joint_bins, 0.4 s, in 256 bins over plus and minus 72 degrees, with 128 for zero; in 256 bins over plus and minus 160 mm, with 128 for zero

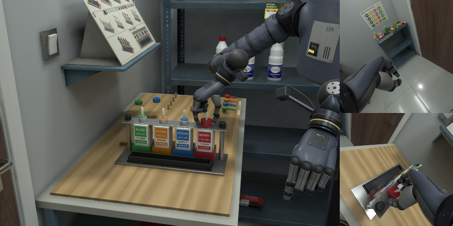R joints 45 35 -64 127 20 -102 75, 458 -108 158, 0 -1 -100, 99 -13 0, 26, tips 16 17 125, 16 72 126, 7 45 69, -10 42 62, -21 41 56. L joints 78 81 -94 124 31 -71 107, 499 410 202, 24 -5 -97, -69 -71 -14, 0, tips 15 -37 124, 17 -57 126, 6 -44 74, -10 -40 66, -21 -39 60. Torso joints 782. Base. Camera 915 931 610, -29 -89 -35, -95 31 -1

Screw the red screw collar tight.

128 128 128 128 128 128 128 26 120 138 128 136 118 127 128 128 128 128 128 128 128 128 128 128 128 128 128 128 128 128 0 128 128 128 128 128 128 128 128 128 128 128 128 128 128 128 128 128 128 128
